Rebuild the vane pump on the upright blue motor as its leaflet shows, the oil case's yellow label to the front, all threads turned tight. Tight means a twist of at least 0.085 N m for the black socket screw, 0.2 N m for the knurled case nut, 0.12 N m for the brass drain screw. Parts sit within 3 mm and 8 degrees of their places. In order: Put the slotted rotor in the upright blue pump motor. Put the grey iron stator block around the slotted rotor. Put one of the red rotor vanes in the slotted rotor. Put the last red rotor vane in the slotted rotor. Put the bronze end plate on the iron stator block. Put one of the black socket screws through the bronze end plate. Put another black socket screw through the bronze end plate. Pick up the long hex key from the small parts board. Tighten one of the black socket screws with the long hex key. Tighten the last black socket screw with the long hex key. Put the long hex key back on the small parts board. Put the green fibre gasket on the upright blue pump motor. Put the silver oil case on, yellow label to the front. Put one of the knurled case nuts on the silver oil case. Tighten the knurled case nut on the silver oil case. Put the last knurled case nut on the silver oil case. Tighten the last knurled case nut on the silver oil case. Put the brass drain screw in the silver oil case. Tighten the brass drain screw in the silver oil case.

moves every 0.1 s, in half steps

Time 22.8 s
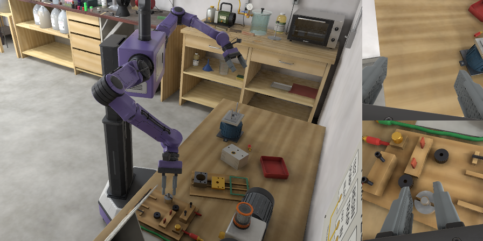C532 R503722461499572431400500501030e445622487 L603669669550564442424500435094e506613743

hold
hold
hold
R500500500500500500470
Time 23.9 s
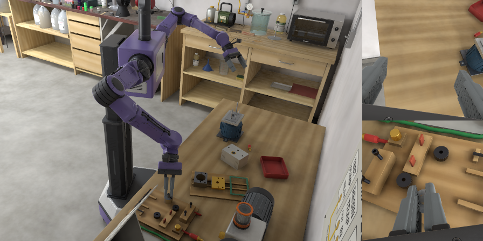C532 R502723461499572431400500501011e446623487 L603669669550564442424500435094e506613743

R518446517500494500500e489470509
R534442531500488500500
R557446557500478500500
R576450575500472500500
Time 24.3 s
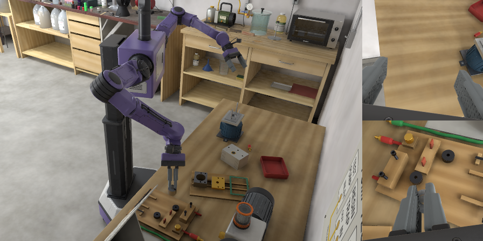C532 R507713465503572431400500495011e444619489 L603669669550564442424500434094e506613743

R590454587500466500500
R594454592500466500500
R594454592499464498500
R592452593499464498500
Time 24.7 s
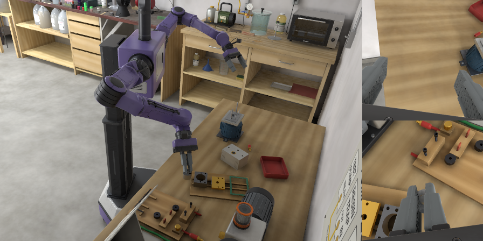C532 R523705481517572433403500475011e448624487 L603669669550564442424500434094e506613743

R592450593499464498500
R590450597500464500500
R587448597500464500500
R584448599500464500500
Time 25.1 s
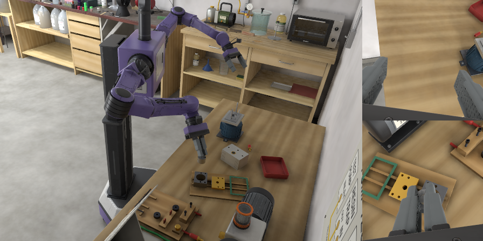C532 R539697497531572438411500455011e456634485 L603669669550564442424500434094e506613743

R581444602500464500500
R580442603499464498500
R575440604499462498500
R571440605500462497500
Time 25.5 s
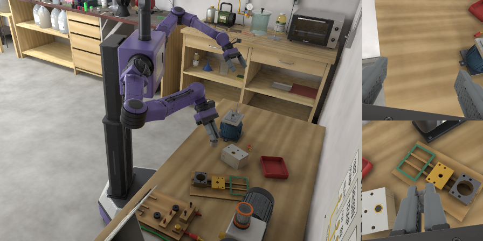C532 R553687515544572446423500437011e469645486 L603669669550564442424500434094e506613743

R569440606502462499500
R569440609502462499500
R567444613500460500500
R563450618500460500500
